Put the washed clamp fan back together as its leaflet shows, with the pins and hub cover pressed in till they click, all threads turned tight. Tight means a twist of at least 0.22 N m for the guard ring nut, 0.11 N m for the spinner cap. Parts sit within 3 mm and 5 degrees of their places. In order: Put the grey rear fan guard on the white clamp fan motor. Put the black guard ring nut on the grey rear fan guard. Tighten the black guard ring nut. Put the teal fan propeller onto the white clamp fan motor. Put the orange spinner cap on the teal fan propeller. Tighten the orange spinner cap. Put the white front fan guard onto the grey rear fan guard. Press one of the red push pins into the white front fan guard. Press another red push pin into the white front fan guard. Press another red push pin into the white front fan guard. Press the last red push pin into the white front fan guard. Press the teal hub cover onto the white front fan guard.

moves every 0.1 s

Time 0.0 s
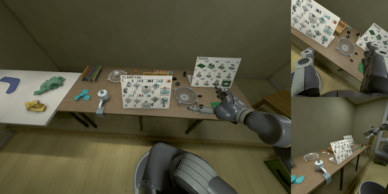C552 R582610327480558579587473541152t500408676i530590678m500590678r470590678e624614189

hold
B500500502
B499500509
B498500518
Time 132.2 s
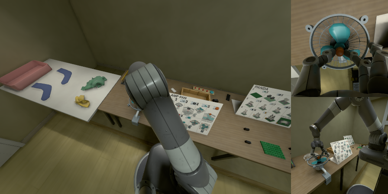C553 R488673379499600500581501441022t500477675i530594676m500522678r470599675e500551297

R500499501500554499500m500483494
R500499500500554499500t500510497
R500499500500554500500t500506498m500489497
R501499500500553500500t500501500m500498500
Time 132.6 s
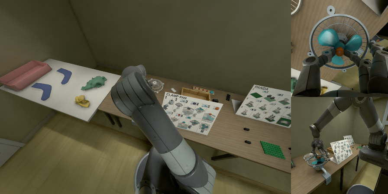C553 R488673379499600500510500401023t500476676i530594676m500522678r470599675e491555293

R500499500500545500500t500499500m500501500
R500500500500524500500t500498500m500502500
Rt500497499m500503499
Rt500496499m500503499
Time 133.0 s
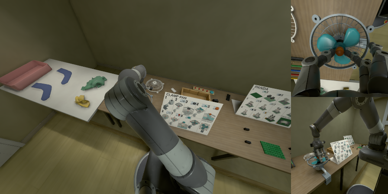C553 R488673379499600500478500402028t500474675i530594676m500525678r470599675e486558292

Rt500497500
R500500499500497500500i500510495r500508495
R500500499500480500500t500498500i500519489r500514491
R501500500500461500500t500499500i500520488r500519487
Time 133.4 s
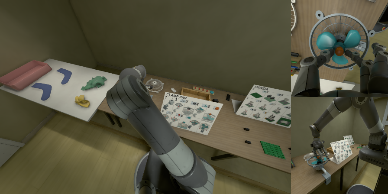C553 R488673379499600500500500400032t500471675i530607670m500527678r470608669e488557292

R501500501500452500500i500519487r500516489
R500499500500450500500i500513491r500512491
R500499500501450500500t500499500i500508494r500507494
R500499500501450500500i500504497
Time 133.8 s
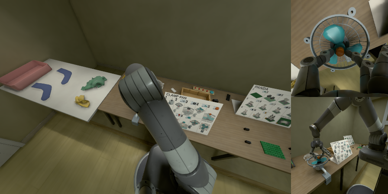C552 R488673379500600500570500429033t500471675i530623658m500527678r470622659e496552295

R500500500500450500500i500501499r500502498
R500500500500451500500i500503497r500504496
R500500499500451500500i500502498
R501500499500451500500
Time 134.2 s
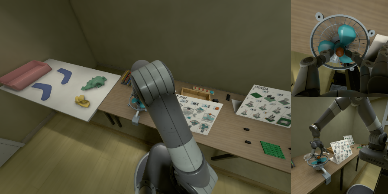C552 R488673379500600501600500499034t500470675i530623659m500527678r470622660e504549298

R501500500500450500500i500503497
R500499500500450500500
R500499500500451500500
R500500500499451500500
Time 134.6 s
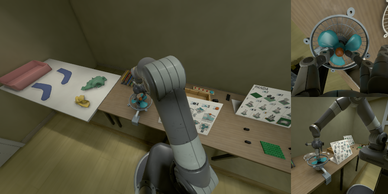C552 R488673379500600501578500562034t500470675i530622659m500527678r470622660e512548301

R500500500499451500500
R500500500500450500500
R500499500500450500500
R501499499500451500500
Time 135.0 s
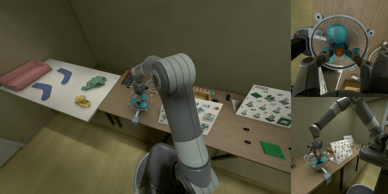C552 R488673379500600500503500600034t500470675i530622659m500527678r470622660e518547304

R501500500500451501500
R500500500500450500500
R500500500500451500500
R500500500500451500500
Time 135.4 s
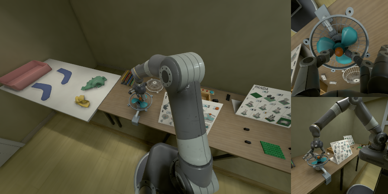C553 R488673379500600501432499573034t500470675i530622659m500527678r470622660e525547307

R501500500500450500500
R501500499500450500500e510502505
R500500500500451500500
R499500500500451500500t500502500i500502498m500497500r500503497
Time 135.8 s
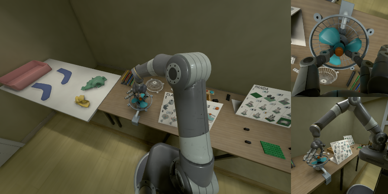C552 R488673379499600500400499505034t500470675i530622659m500527678r470622660e530548309

R501500500500450499500t500504500m500496500
R501500500500455500500m500496500
R500500500500490500500t500504500m500496500
R500500500500531500500t500504500m500497500
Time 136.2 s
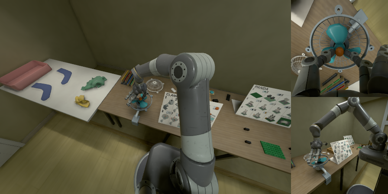C553 R488673379500600500407500463027t500474675i530621660m500524678r470621660e534549311

R499500500500550500500t500502500m500496499
R500500500500552500500t500510496i500500499m500482493r500501499
R500500499500552500500t500520492i500497503m500469486r500497502
R500500499500552500500t500522491i500493505m500467484r500494505
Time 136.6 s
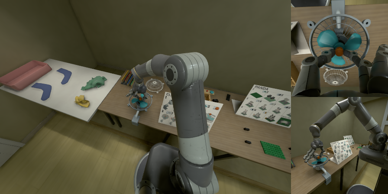C553 R488673379500600500413500549021t500476675i530618663m500521677r470616664e528548309

R500499499500552500500i500493505m500468485r500493505
R500499499500552500500i500493505m500469486r500495503
R499499499500552501500t500520492i500492505m500470486r500496503
R499499499500552501500t500519493i500492505m500471487r500493504
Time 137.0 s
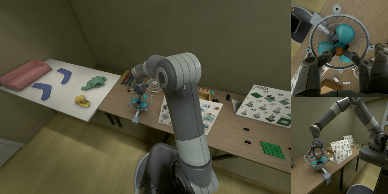C553 R488673379500600500476500597021t500476675i530608669m500521677r470610668e522547306

R499499500500552500500i500492505r500493504
R499499500500552500500i500492504m500472488r500496502
R499499500500551500500t500518493r500495503
R499499500500551500500i500496502r500495503
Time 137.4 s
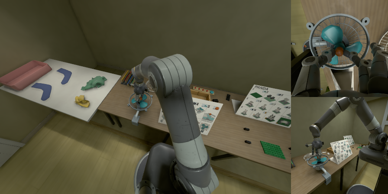C553 R488673379500600500545500590021t500476675i530600674m500521677r470604672e516547303

R499499500500552500500i500495502m500473488e481502491
R499499500501552500500r500498501
R498499500501551500500
R499499501500552500500
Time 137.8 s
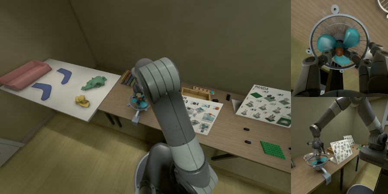C552 R488673379500600500595500530021t500476675i530595676m500521677r470599675e508548300

R499499501500552500500
R499499501500552500500t500517494m500474489r500499500
R499499501500552500500
R499499501500552499500
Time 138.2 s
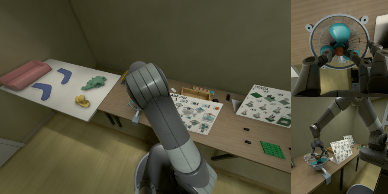C553 R488673379499600500582500443021t500477675i530595676m500521677r470598675e500551297

R500499501500552499500t500516494r500497501
R500499501500549500500t500515494m500475489
R500499501500531500500m500476490r500497501
R501499501501511500500t500514495
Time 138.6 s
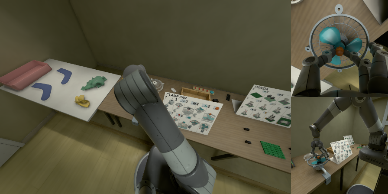C552 R488673379500600500537500407021t500477675i530595676m500521678r470595676e493554294

hold
R500500501500500500500t500516494m500473488
Rt500525489i500501500m500460479r500501499
R500500501500501500500t500526488m500458477r500501500
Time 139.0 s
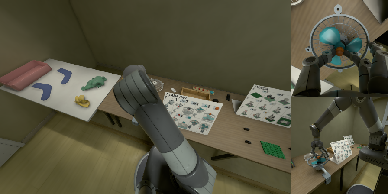C552 R488673379499600500536501407020t500478675i530596676m500521677r470595676e493554294

R500500501500509500500t500527487i500499500m500457476
R500500500500519500500r500499500
R500500500500524500500t500526488
R500500500499525500500
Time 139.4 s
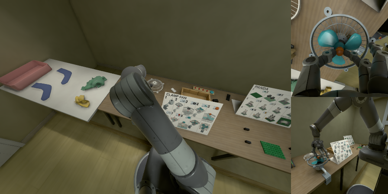C552 R487672379499600500508501400018t500479674i530594676m500520677r470594676e491555293

R500501500499525500500e486510497
R502502501500524499500e480514494
R502503501500516499500t500526488m500460479
hold
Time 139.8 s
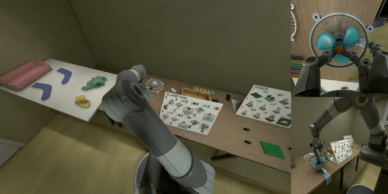C552 R487672380500600500480500402016t500479674i530594676m500518676r470594676e485560291

R503503500500501500500
R503503500
R500500500500500500500
hold
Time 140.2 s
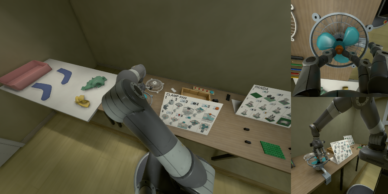C552 R487672379499600500479500402014t500479674i530594676m500517676r470594676e485559291

hold
hold
R500500500
hold
Rt500522490m500467483
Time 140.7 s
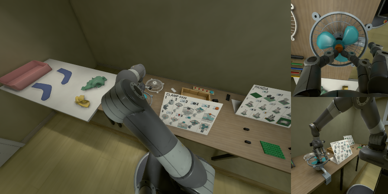C552 R486671379499600500479500402005t500485672i530594676m500514675r470594676e485559290

Rt500517492i500501500m500467481r500501500
hold
Rt500515493i500504499m500470483r500504499
Rt500504498i500514493m500486493r500513494
Rt500491503i500517490m500506501r500522487
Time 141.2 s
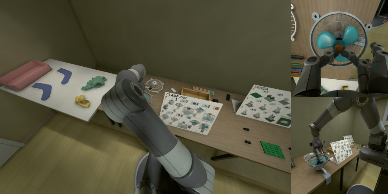C552 R486671379499600500479500402006t500485672i530604672m500514675r470603672e485559290

Rt500486504i500516490m500513503r500520487
Rt500483504i500516489m500515503r500515489
Rt500484504i500513490m500514503r500510492
Rt500493502m500505501
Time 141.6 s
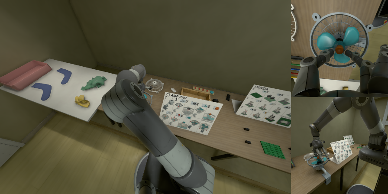C553 R487672379499600500479500402037t500469676i530622659m500529678r470623658e484559290

Rt500499500m500499500
Rt500502500
Rt500503499i500501499
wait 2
R501501500m500501500
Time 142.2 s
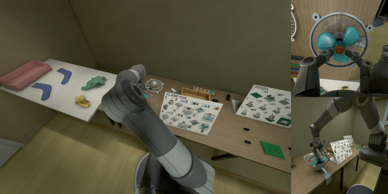C553 R487672379499600500479500402033t500470676i530625657m500527678r470625657e484559290

R503503500e496504500
R504504500e494505499
Re497503500
hold
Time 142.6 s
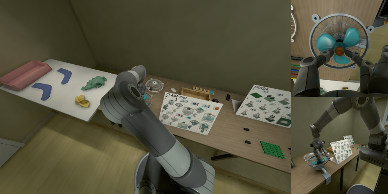C553 R488673379499600500480500402034t500470676i530625657m500528678r470625657e483561290

hold
hold
R500500500500479499500
R500500500500458499500
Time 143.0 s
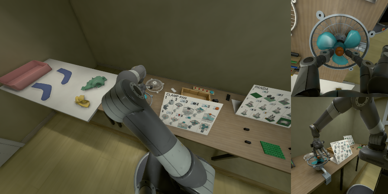C553 R488673379500600500502500400034t500470676i530625657m500528678r470625657e484560291

R500499500500452500500
R501500500500452501500
R500500500500451500500
R500499500500451500500t500504500m500495500
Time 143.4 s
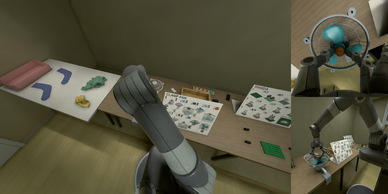C553 R488673379500600500570500429034t500471676i530625657m500528678r470625657e493554294

R500499499500452500500m500494500
R500500500500459501500t500504500
R500500500500492501500t500504500m500496499
R500500500500526500500t500505499i500498502m500490497r500499501
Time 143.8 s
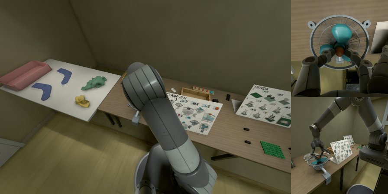C553 R488673379500600500589500455025t500475676i530625657m500523678r470625657e498552296

R499500499500541500500t500511496i500493506m500479492r500495504
R499500499500543500500t500517493m500471487r500491507
R499500500500543500500t500515494i500492506m500473488r500492507
R499500501500540500500i500492506m500474489r500492506
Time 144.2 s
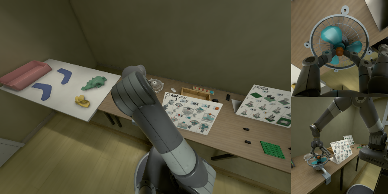C552 R488673379500600500551500414020t500477675i530618663m500521677r470617663e491555293

R499500500500525500500i500492506r500492506
R501501501t500515495i500492505r500492505
Ri500492505m500474490r500492505
Rt500519493i500492505m500470487r500492505
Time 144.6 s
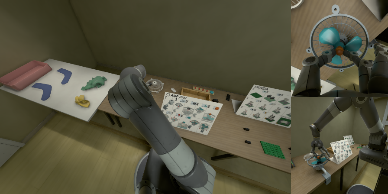C552 R488673379500600500531500405019t500478675i530607670m500520677r470607670e489556292

Rt500525489i500492505m500460479r500492504
R500502501500502500500t500526488i500492504m500459478r500494503
R501502501500511500500m500458477r500496502
R501502501500521500500t500526488i500496502r500495502
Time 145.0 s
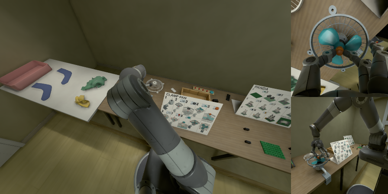C552 R488672379500600500520500402018t500479674i530598675m500520677r470599674e488557292

R500502501500525500500i500496501m500459478
R501503501500526500500
R503503501500526500500i500498501m500461480r500498501e486512496
R504503501500524499500e480517494
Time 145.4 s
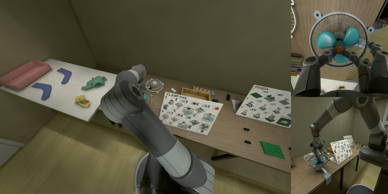C552 R487672379499600500486500401015t500479674i530594676m500517676r470595676e484560290

R504504500500515499500m500464481e485514496
R505504500t500524489m500468484e494506499
Rt500522490m500471486
hold
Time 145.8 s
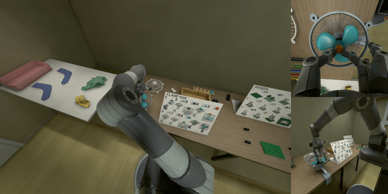C552 R486672379499600500473500404013t500479674i530595676m500515675r470594676e480563289

R501500500500500500500
hold
hold
Rt500514494i500501499m500471485r500501499
hold
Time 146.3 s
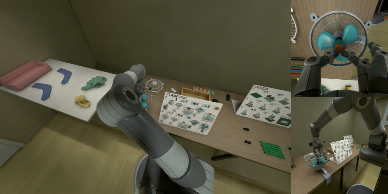C552 R486671379499600500473500404005t500486672i530595676m500514676r470595676e480563289

R501500500500500500500t500515494m500469483r500502499
hold
Rt500517493m500468482r500500501
hold
R500500500
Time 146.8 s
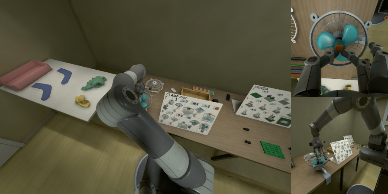C553 R486671379498600500473500404004t500486672i530596676m500513676r470596676e480563289

Ri500499501
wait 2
Rr500500499
Rt500511495i500505497m500475487r500506497
Rt500499500i500517491m500493496r500516491
Rt500488503i500517491m500509501r500524485
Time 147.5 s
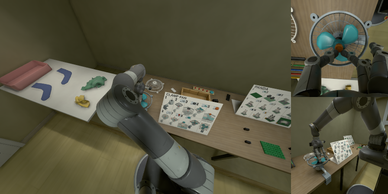C553 R486671379499600500473500404005t500485673i530597675m500513676r470598675e480563288

Rt500486504i500520487m500513502r500520486
Rt500485504i500513490m500515503r500515489
Rt500489502i500511491m500508501r500508493
Rt500497500i500507494m500502500
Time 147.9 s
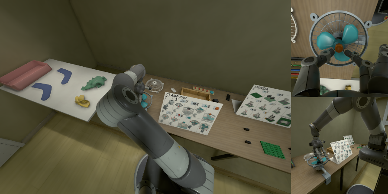C553 R486671379499600500473500404032t500471676i530621660m500527678r470623658e480563288

hold
Rt500502500
hold
Rt500501500
hold
R501500500t500498500m500502500
R507504500500494498500e495506500
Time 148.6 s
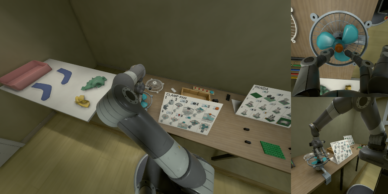C553 R486671379499600500473500404032t500471676i530624657m500527678r470624657e480563288

R514508500500486497500e495508502
R512510499499482498500e500503504
R506508500500481500500
R501505500500470500500
